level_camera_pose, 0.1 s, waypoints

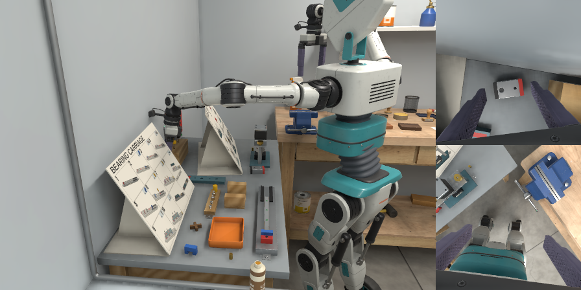R 421 236 1596, 0 100 0, 80 0 59, 128. L -228 559 1331, -20 98 -4, -18 0 98, 80. Base. Camera 623, -1 34 94, 100 2 0
R605559649500600500580500559128 L443640583480598496482500598080 B500500500

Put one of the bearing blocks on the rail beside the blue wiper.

L443639583480598496481500598080
